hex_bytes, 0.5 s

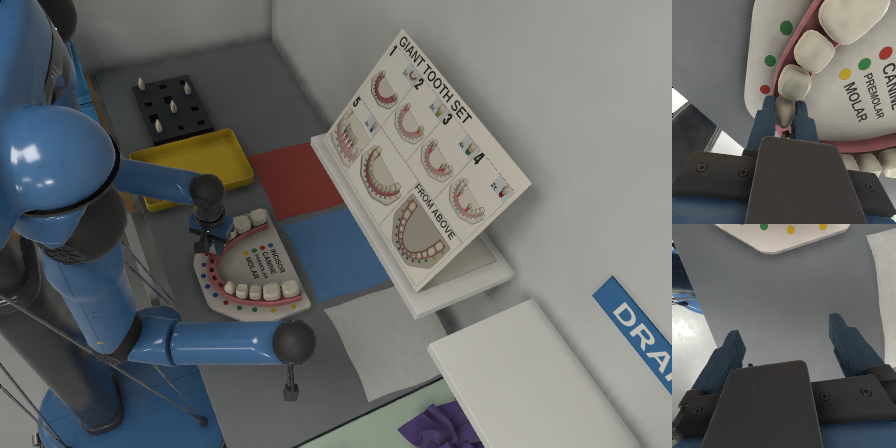R -2 1114 466, -12 93 34, 94 0 33, 94. L -177 1191 754, 0 100 0, 95 0 -30, 20. Base. Camera 1252, 9 81 58, 99 -10 0

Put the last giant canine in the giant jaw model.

800800800800800800000801803885800800800FFF800800800
